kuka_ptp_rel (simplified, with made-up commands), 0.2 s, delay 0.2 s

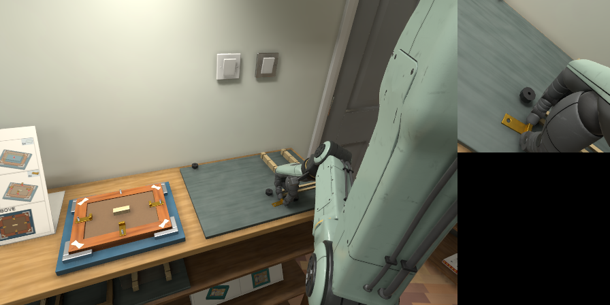R joints 48 -5 102 24 -68 -43, 433 -257 31, 0 0 -100, 99 -16 0, 2, tips 19 40 148, 21 71 150, 8 53 87, -13 49 77. Torso joints 815. Base. Camera 6 258 588, 71 -48 -52, -53 -85 5

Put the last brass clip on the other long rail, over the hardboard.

PTP_REL {A1 0.03, A2 -0.01, A3 2.36, A4 -0.34, A5 -2.15, A6 0.98}
GRIP(0.3)
SET_middle({middle_x 0.0, middle_y 0.1, middle_z -2.4})
SET_ring({ring_x 0.0, ring_y 0.0, ring_z -1.9})
